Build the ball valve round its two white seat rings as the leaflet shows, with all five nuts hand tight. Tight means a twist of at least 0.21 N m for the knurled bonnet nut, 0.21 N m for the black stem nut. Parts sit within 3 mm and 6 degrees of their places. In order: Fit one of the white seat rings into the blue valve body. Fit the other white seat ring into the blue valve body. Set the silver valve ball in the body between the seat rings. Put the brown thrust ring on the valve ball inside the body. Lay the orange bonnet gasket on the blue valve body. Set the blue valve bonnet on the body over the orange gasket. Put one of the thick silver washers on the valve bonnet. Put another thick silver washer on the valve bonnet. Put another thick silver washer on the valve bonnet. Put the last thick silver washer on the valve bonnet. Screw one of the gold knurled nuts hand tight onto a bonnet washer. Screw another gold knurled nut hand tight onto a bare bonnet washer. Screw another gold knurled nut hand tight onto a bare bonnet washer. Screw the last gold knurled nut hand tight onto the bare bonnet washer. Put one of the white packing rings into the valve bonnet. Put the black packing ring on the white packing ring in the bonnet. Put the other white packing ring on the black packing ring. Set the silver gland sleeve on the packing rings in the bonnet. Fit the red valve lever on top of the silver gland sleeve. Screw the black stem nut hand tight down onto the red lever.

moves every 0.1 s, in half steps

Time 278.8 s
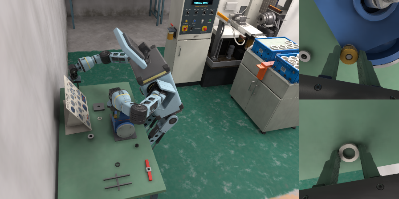C539 R356838684500600500404500472032e425765712 L466798556500600500588500453029e507729492

L500502500499606502500
L498502499499606502500e501506498
L498502499500606500500
L498502499500604500500
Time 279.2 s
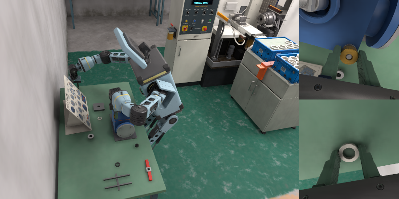C539 R356838684500600500404500472032e425765712 L466798556500600500526500404029e507730491

L497502501500604500500e498504499
L497502501499606502500
L497502501499606502500
L497502501500606500500e498506499
